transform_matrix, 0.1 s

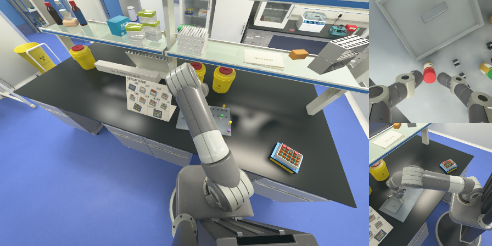R 640 11 67, 4 -5 -100, 74 -67 6, 23, tips 0 -25 176, 30 125 157, 0 22 178, -30 122 160. Base. Camera 11 154 892, 55 -2 -83, -4 -100 0
matrix: 0.675 0.737 0.044 0.640 0.738 -0.673 -0.046 0.011 -0.004 0.063 -0.998 0.067; gripper: 0.023; thumb: 0.000 -0.025 0.176; index: 0.030 0.125 0.157; middle: 0.000 0.022 0.178; ring: -0.030 0.122 0.160
base: 0.000 0.000 0.000

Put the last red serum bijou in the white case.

matrix: 0.675 0.736 0.047 0.639 0.737 -0.674 -0.045 0.011 -0.002 0.065 -0.998 0.062; gripper: 0.022; thumb: 0.000 -0.023 0.176; index: 0.030 0.125 0.156; middle: 0.000 0.019 0.178; ring: -0.030 0.124 0.157
